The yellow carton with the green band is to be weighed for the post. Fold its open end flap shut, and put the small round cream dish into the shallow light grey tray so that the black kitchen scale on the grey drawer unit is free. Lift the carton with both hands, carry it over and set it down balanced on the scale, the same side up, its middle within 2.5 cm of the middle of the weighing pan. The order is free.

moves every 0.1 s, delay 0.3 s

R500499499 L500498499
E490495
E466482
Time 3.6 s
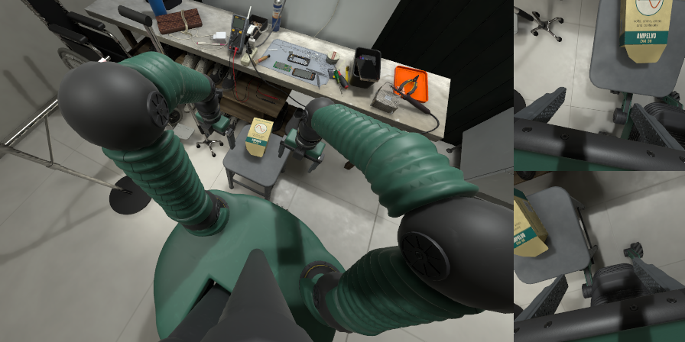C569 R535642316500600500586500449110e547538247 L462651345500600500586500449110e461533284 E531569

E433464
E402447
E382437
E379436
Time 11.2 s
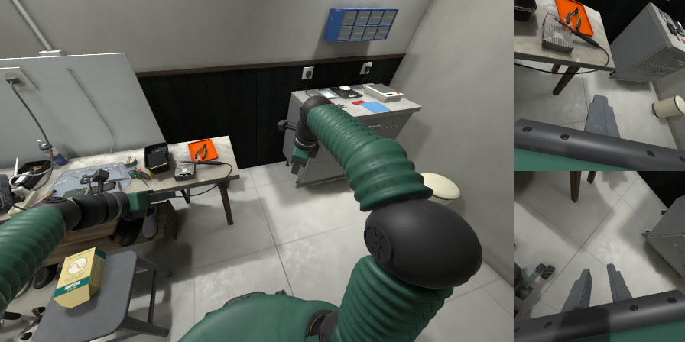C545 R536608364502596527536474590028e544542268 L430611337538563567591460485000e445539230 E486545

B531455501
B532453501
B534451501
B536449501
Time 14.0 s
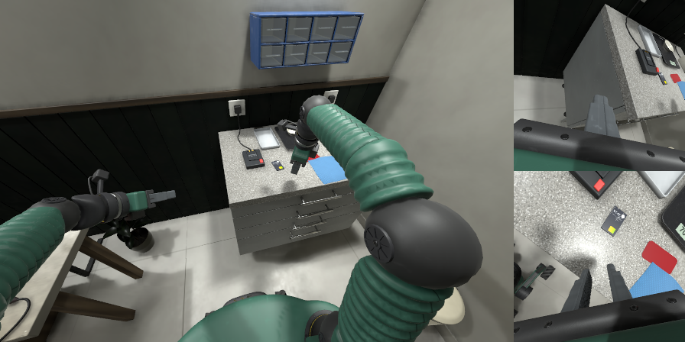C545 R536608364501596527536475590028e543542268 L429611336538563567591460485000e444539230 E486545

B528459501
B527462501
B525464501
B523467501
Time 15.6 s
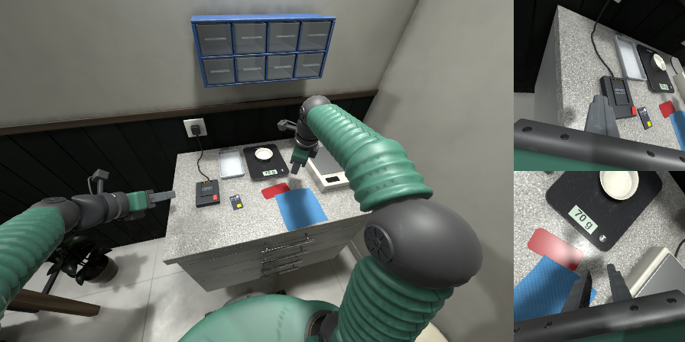C545 R536608364501596527536475590028e543542268 L429611336538563567591461486000e444539230 E486545

hold
R496499502501498500500
R491499506502495499500
R484499512503490498500
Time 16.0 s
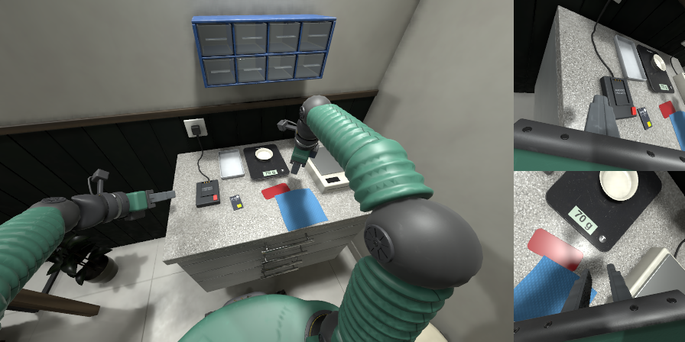C545 R536608364502596527536474590028e543542268 L429611336538563567591460485000e445539230 E486545

R478499517504486498500
R474498520504483498500
R472499520505482497500
R472499521506482497500
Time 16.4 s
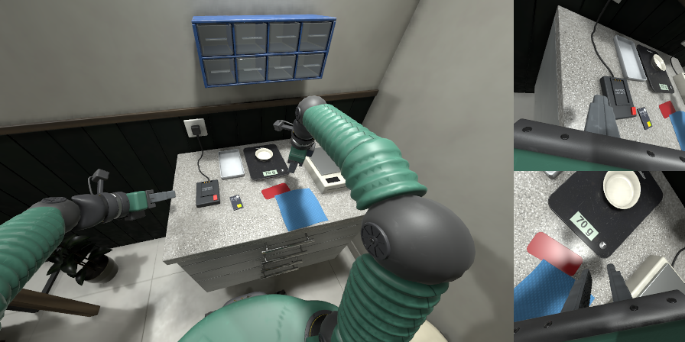C545 R531608368500595530526471592028e542543271 L429611336538563567591460485000e445539230 E486545

R472499521505483497500
R473499520505483498500
R475499519505484498500
R482499513504488499500
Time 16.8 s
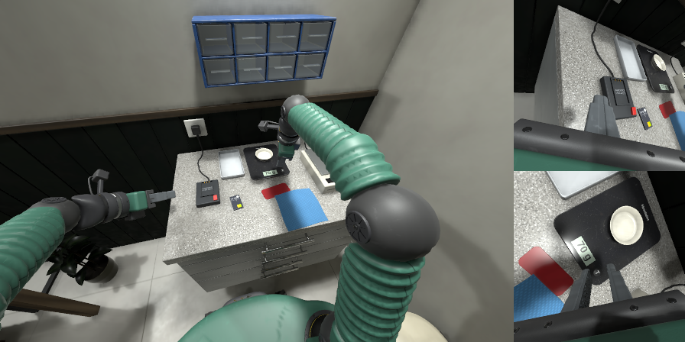C545 R519609377496593535500465594028e540546278 L429611336538563567591460485000e445539230 E486545

R489498508503493499500
R495498503502497500500
R498498501
hold
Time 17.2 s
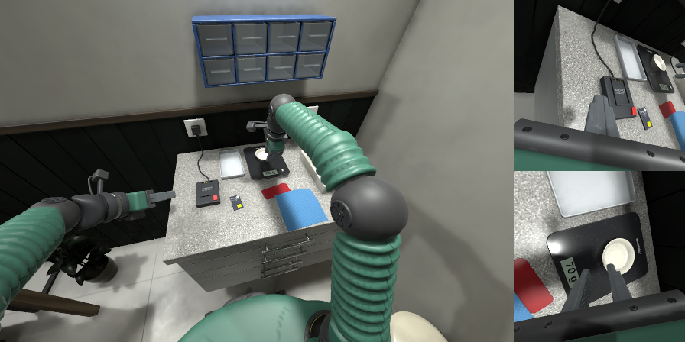C545 R510609384491592539481460590028e539548283 L429611336538563567591460486000e445539230 E486545

hold
hold
hold
R502503500
R504508503
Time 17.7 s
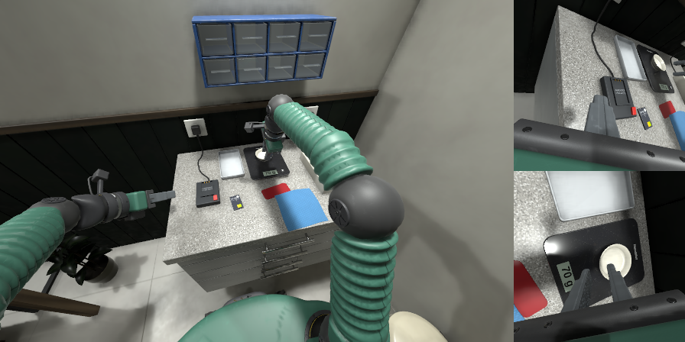C545 R509609385491591540479459589028e539548283 L429611336538563567591460485000e445539230 E486545

R506515506
R506520508
R504519508
R502515507500500500500
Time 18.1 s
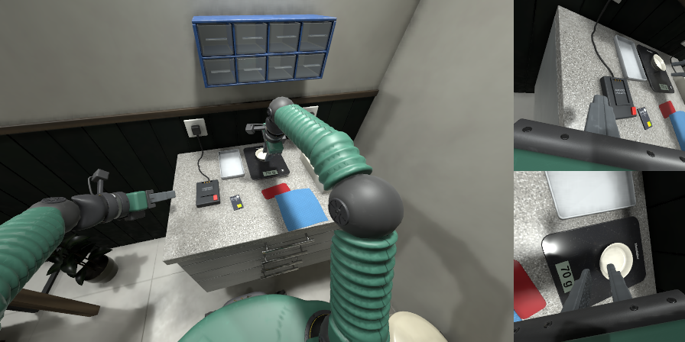C545 R510613387491591540479459589028e539549284 L429611336538563567591460485000e445539230 E486545

R501511505
R500508503
R500504501
hold
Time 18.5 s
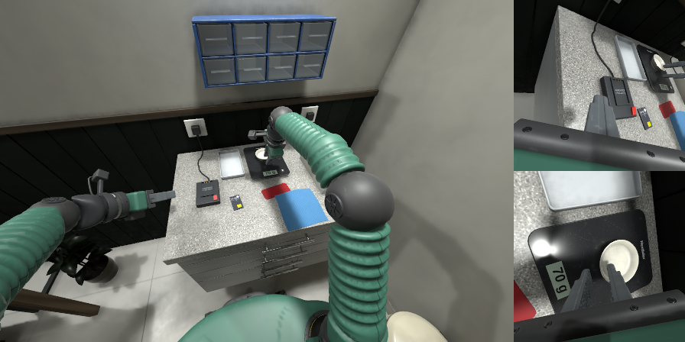C545 R511621390491591539479460589028e539551288 L429611336538563567591460485000e445539230 E486545

hold
R500498499500500500472
hold
hold
hold
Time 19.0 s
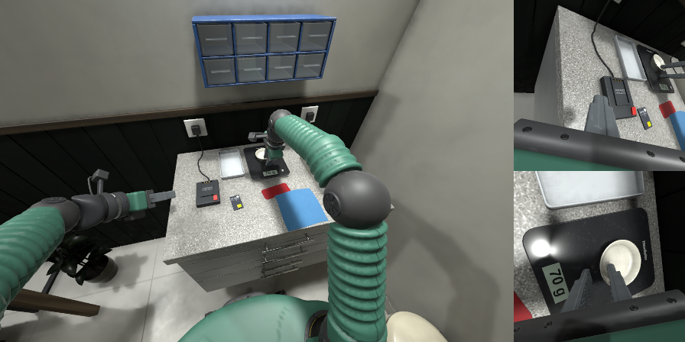C545 R511621390491591539479459589027e539552288 L429611336538563567591460485000e445539230 E486545

hold
hold
hold
hold
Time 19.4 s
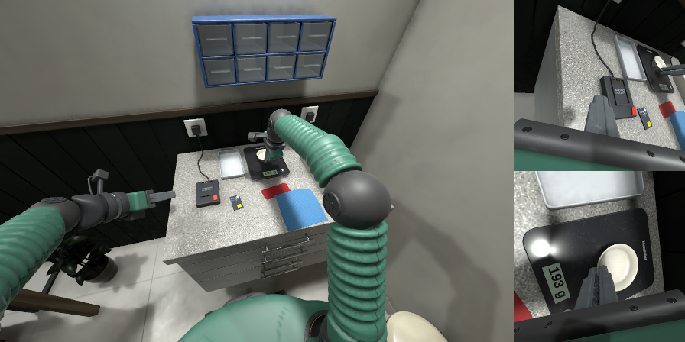C545 R511621390491591540479459589004e539551288 L429611336538563567591460485000e445539230 E486545

hold
hold
R500500500
hold
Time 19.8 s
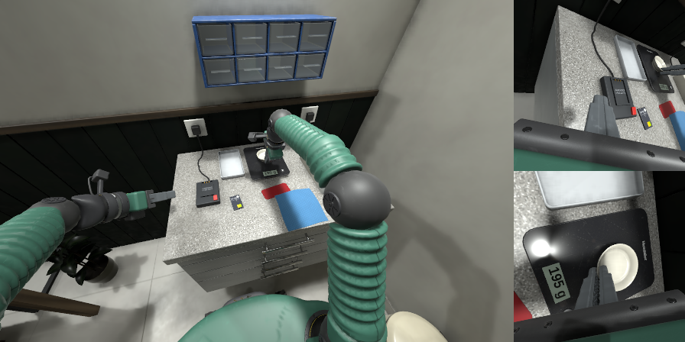C545 R511621390491591540479459589004e539551288 L429611336538563567591460485000e445539230 E486545

hold
R501493500
R499486499
R490478498
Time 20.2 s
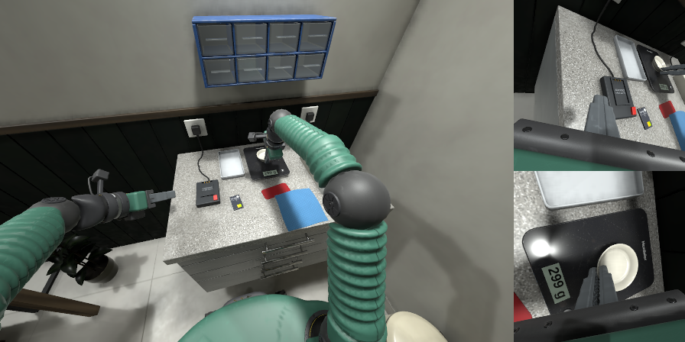C545 R511621391491591540479459589004e539552288 L429611336538563567591460485000e445539230 E486545

R479474496
R467482495
R458493494
R455499493
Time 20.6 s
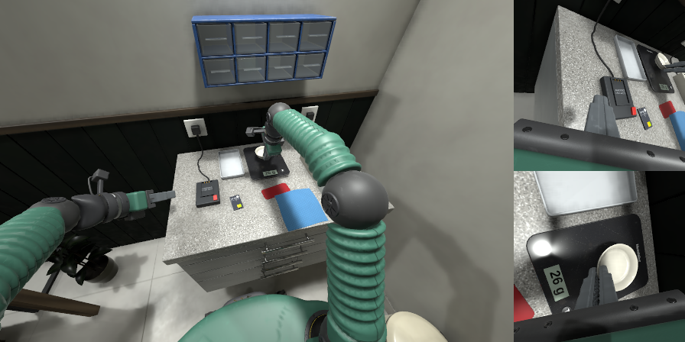C545 R507614390491592539479460589004e537552288 L429611336538563567591460485000e445539230 E486545

R455499493
R456499493
R459500493
R470499495
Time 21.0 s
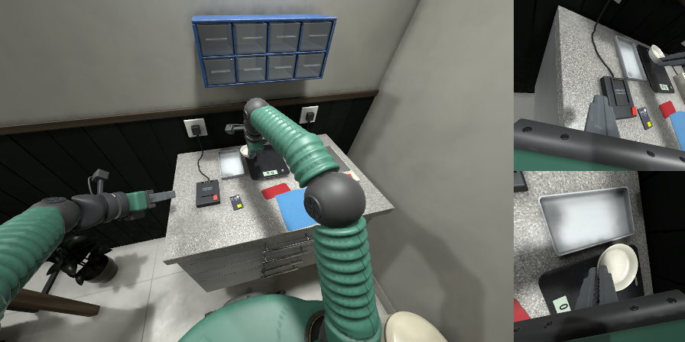C545 R489613388491592539479460589004e529555290 L429611336538563567591460486000e445539230 E486545

R481499496
R492498498
hold
R501498500
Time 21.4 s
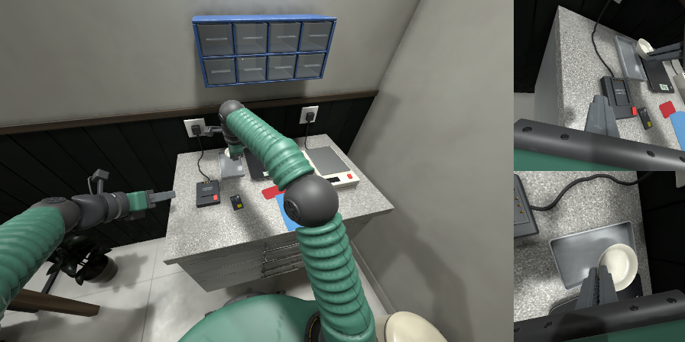C545 R475613386491592539479460589004e523558292 L429611336538563567591460486000e445539230 E486545

hold
R500499499
R498502496
R496507493
R497515493
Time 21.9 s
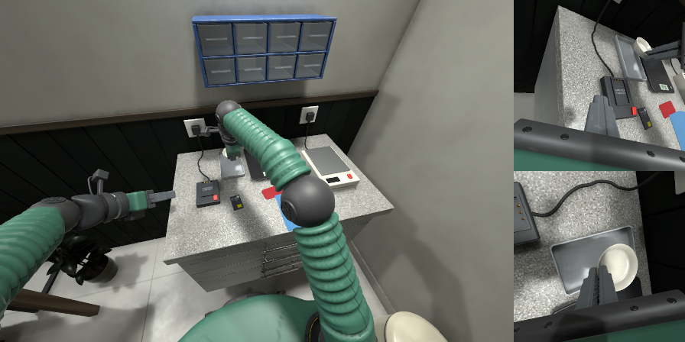C545 R474613386491592539479460589004e522559293 L429611336538563567591460485000e445539230 E486545

R498520496
R499518498
R500512498
R501508498
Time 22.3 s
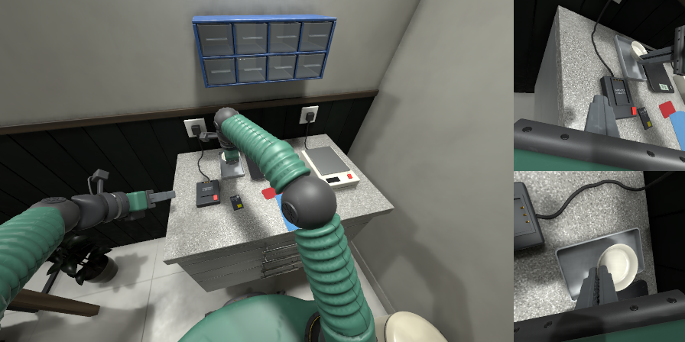C545 R473620384491591539479460589004e522558291 L429611336538563567591460485000e445539230 E486545

R501505499
R501503500
hold
R501499499
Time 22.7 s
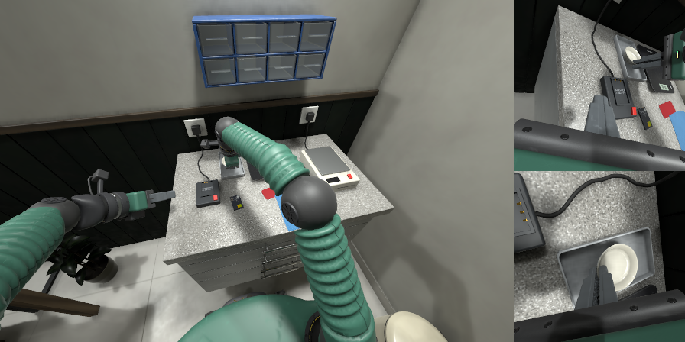C545 R472625383491591539479460589004e522558291 L429611336538563567591460485000e445539230 E486545

hold
R501499499500500500517
hold
hold
hold
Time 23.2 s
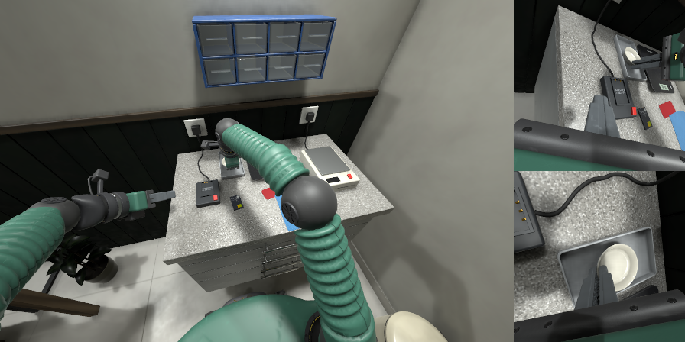C545 R473625383491591540479459589013e522557291 L429611336538563567591460485000e445539230 E486545

R501498499
R501492497
R502485494
R504476488500501501500
R506471484499502502500
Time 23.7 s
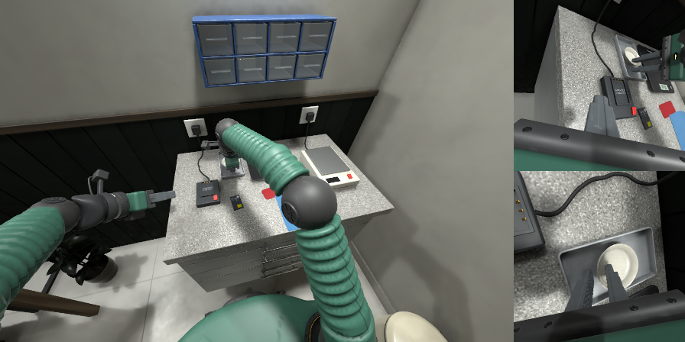C545 R473625383491591540479459589021e522557291 L429611336538563567591460485000e445539230 E486545

R507475482497506506500
R509484481495509510500
R510489481494511512500
R510491481494511513500
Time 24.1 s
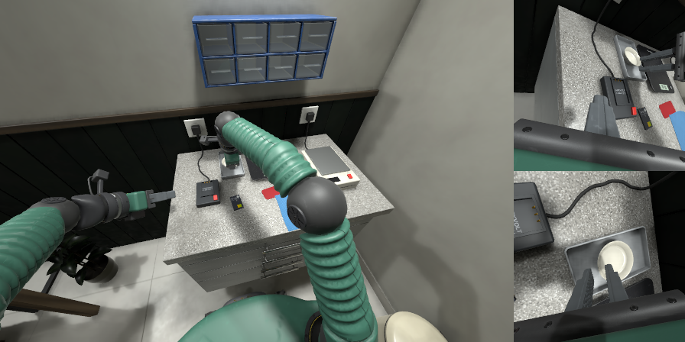C545 R474615378489591539482459590021e526553286 L429611336538563567591460485000e445539230 E486545

R510492482495512513500
R510492483495512513500
R509492483494511512500
R509492482494511512500
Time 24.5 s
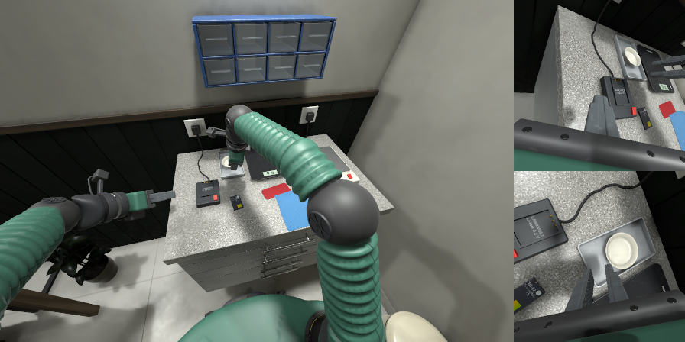C545 R478611370478591535507466594021e532547278 L429611336538563567591460485000e445539230 E486545

R509491483494511512500
R509492485495510511500
R506494489496507508500
R504496493498505505500
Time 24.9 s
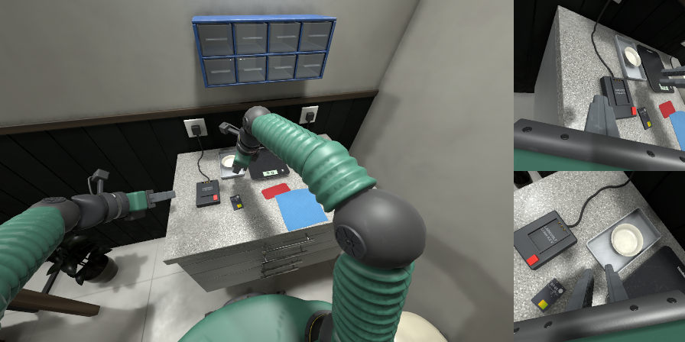C545 R481608363468589533526475593021e538543270 L429611336538563567591460485000e445539230 E486545

R503498496
R501498498499501501500
hold
hold
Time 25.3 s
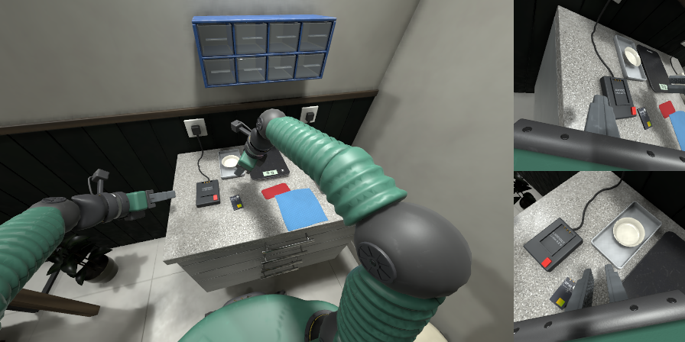C545 R484606360462587532538482591021e540541265 L429611336538563567591460485000e445539230 E486545

hold
B499502500
B497505500
B494508500
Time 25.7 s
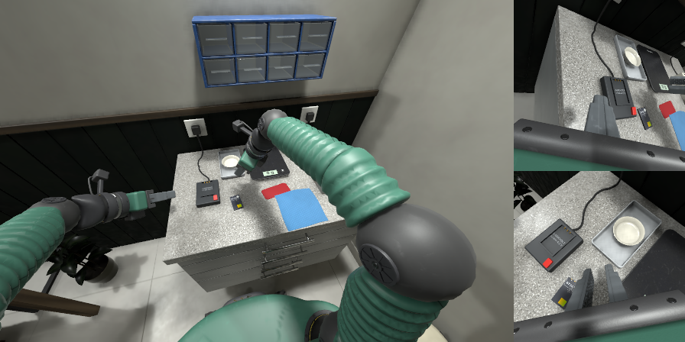C545 R484606359462587532538484591021e540542266 L429611336538563567591460485000e445539230 E486545

B491512500
B488515500
B486519500
B484522500
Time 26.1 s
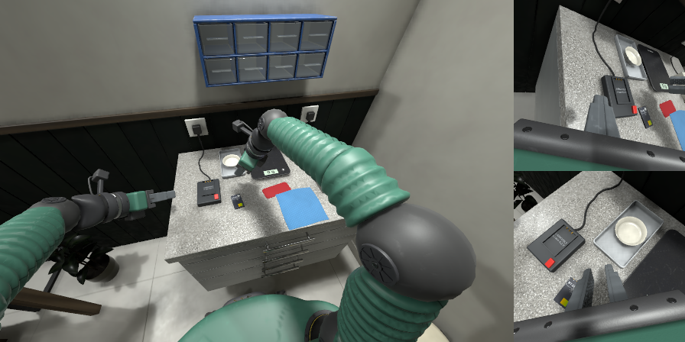C545 R483606359462587531538484591021e538542264 L429611336538563567591461486000e443539229 E486545

B481525500
B479528500
B477531500
B475534500
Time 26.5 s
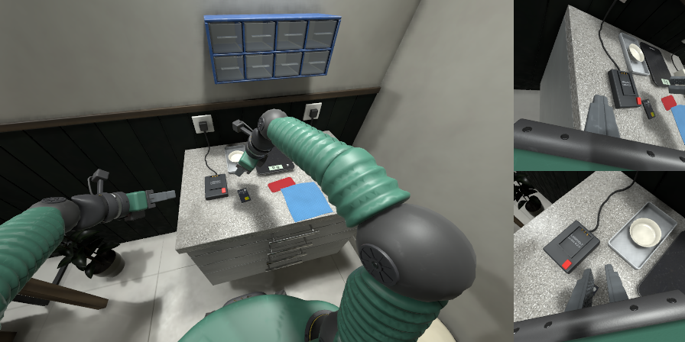C545 R483606359462587531538484591021e538542264 L429611336538563567591461486000e443539228 E486545

B472536500
B470539500
B469542500
B467545500
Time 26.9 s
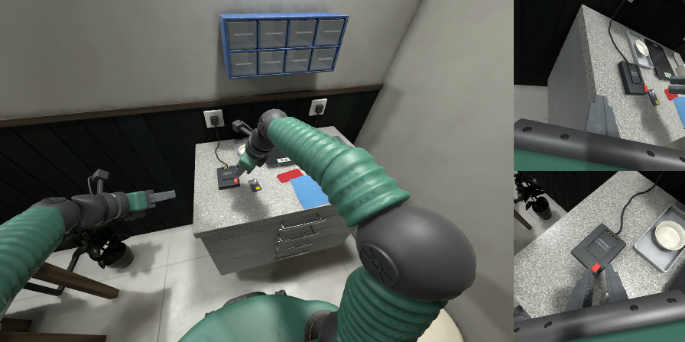C545 R483606359462587531538484591021e537542263 L429611336538563567591461486000e442539228 E486545

B465547500
B464548499
B463550499
B461552500
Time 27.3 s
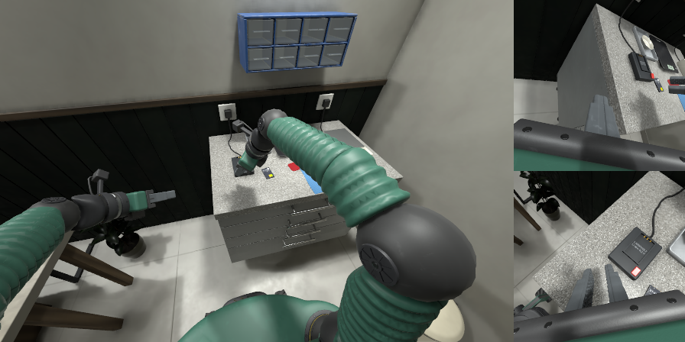C545 R483606359462587531538484591021e539542265 L429611336538563567591460486000e444539230 E486545

B460554500
B459555500
B458557500
B457558500
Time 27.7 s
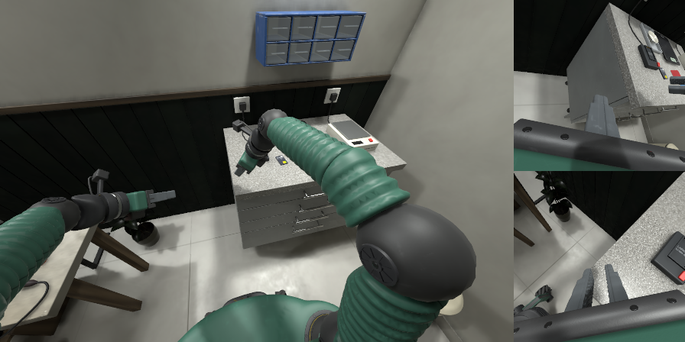C545 R483606359462587531538484591021e537542262 L429611336538563567591461486000e442539227 E486545

B456558500
B456558500
B456559500
B455560500
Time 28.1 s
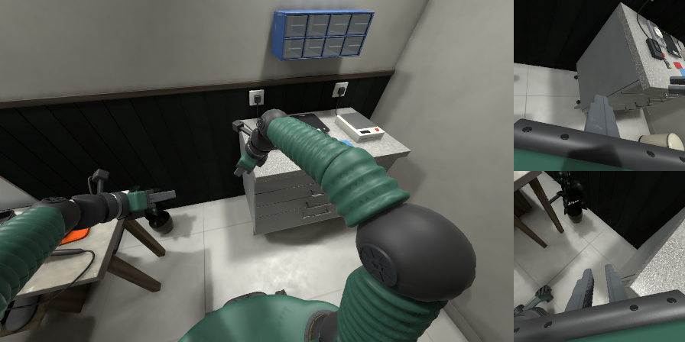C545 R483606359462587532538484591021e537542262 L429611336538563567591460485000e442539227 E486545

B455560500
B456559500
B456559500
B456559499
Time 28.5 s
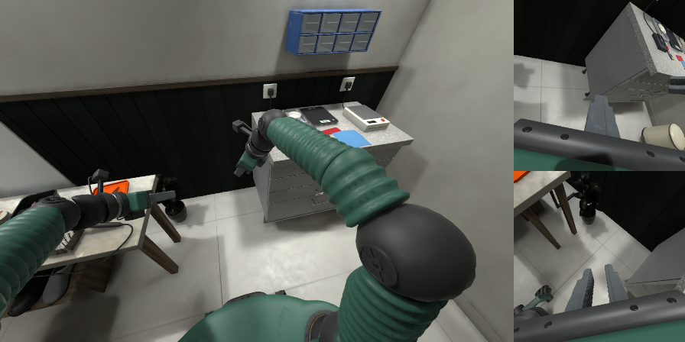C545 R483606359462587532538484591021e537542262 L429611336538563567591460485000e442539227 E486545

B457558499
B458556500
B459555500
B460554500
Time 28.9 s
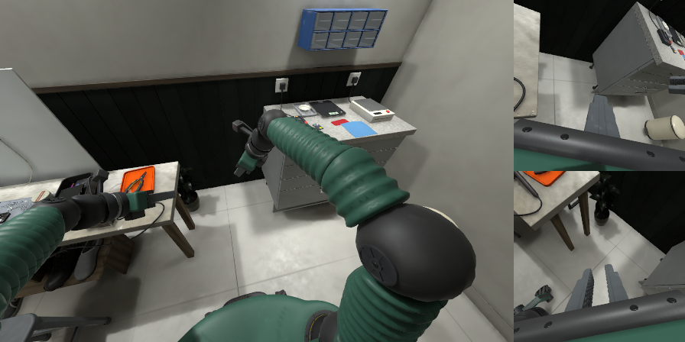C545 R483606359462587532538483591021e540542266 L429611336538563567591460485000e445539230 E486545

B461553500
B462551500
B463549500
B464547500
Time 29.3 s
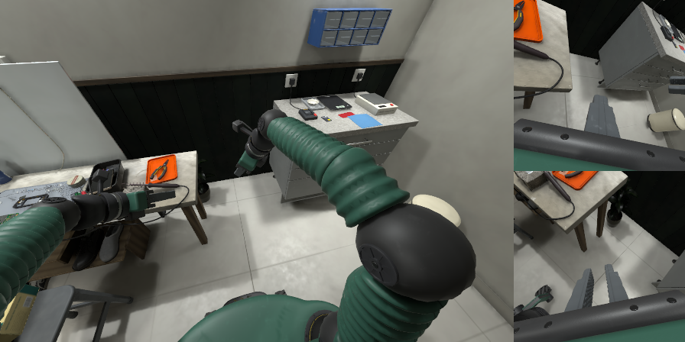C545 R484606359462587532538483591021e540542266 L429611336538563567591460485000e445539230 E486545

B466545500
B469542500
B471540500
R502499500 B472538500
